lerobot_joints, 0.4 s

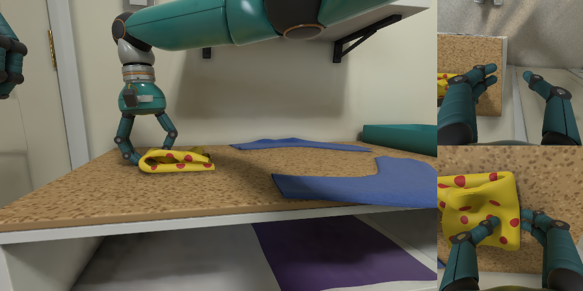R joints 124 17 -75 47 89 -94 -33, 597 71 798, 0 -6 -100, -1 100 -6, 36, tips 0 -27 146, 12 26 146, -12 25 146. L joints 116 84 -60 117 109 -102 -26, 445 240 925, -1 0 -100, -1 100 0, 44, tips 0 31 146, 12 -30 147, -12 -30 147. Torso joints 321. Base. Camera 179 -14 898, 97 -14 -19, -15 -99 0
{"right_j1.pos": 123.6, "right_j2.pos": 16.7, "right_j3.pos": -75.2, "right_j4.pos": 47.4, "right_j5.pos": 88.6, "right_j6.pos": -93.8, "right_j7.pos": -33.2, "right_grip.pos": 28, "right_thumb_x.pos": 0.0, "right_thumb_y.pos": -27.2, "right_thumb_z.pos": 145.7, "right_index_x.pos": 11.5, "right_index_y.pos": 25.6, "right_index_z.pos": 146.3, "right_middle_x.pos": -11.5, "right_middle_y.pos": 25.3, "right_middle_z.pos": 146.4, "left_j1.pos": 116.3, "left_j2.pos": 84.4, "left_j3.pos": -59.6, "left_j4.pos": 117.3, "left_j5.pos": 109.0, "left_j6.pos": -101.6, "left_j7.pos": -26.3, "left_grip.pos": 35, "left_thumb_x.pos": 0.0, "left_thumb_y.pos": 30.8, "left_thumb_z.pos": 145.6, "left_index_x.pos": 11.5, "left_index_y.pos": -30.0, "left_index_z.pos": 146.8, "left_middle_x.pos": -11.5, "left_middle_y.pos": -30.2, "left_middle_z.pos": 146.6, "t1.pos": 321.5, "forward.pos": 0.0, "left.pos": 0.0, "turn_left.pos": 0.0}

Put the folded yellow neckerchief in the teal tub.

{"right_j1.pos": 123.4, "right_j2.pos": 17.5, "right_j3.pos": -75.2, "right_j4.pos": 48.6, "right_j5.pos": 88.6, "right_j6.pos": -93.8, "right_j7.pos": -32.4, "right_grip.pos": 20, "right_thumb_x.pos": 0.0, "right_thumb_y.pos": -21.2, "right_thumb_z.pos": 145.7, "right_index_x.pos": 11.5, "right_index_y.pos": 20.6, "right_index_z.pos": 146.6, "right_middle_x.pos": -11.5, "right_middle_y.pos": 20.4, "right_middle_z.pos": 146.6, "left_j1.pos": 116.4, "left_j2.pos": 84.3, "left_j3.pos": -59.6, "left_j4.pos": 117.3, "left_j5.pos": 109.0, "left_j6.pos": -101.6, "left_j7.pos": -26.2, "left_grip.pos": 35, "left_thumb_x.pos": 0.0, "left_thumb_y.pos": 31.7, "left_thumb_z.pos": 145.6, "left_index_x.pos": 11.5, "left_index_y.pos": -30.5, "left_index_z.pos": 146.8, "left_middle_x.pos": -11.5, "left_middle_y.pos": -30.6, "left_middle_z.pos": 146.5, "t1.pos": 321.3, "forward.pos": -0.1, "left.pos": 0.0, "turn_left.pos": 0.0}
